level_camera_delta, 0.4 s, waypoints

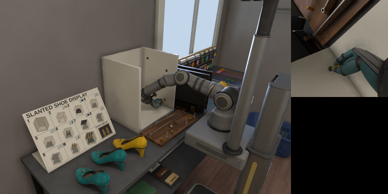R 124 694 1308, 66 0 75, 19 97 -17, 4, tips 13 30 105, 20 46 105, 5 48 106. Base. Camera 773, 1 45 89, 100 -2 0

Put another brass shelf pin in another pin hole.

R506500504499496500496t499514495i499496498m500492495 B500500500
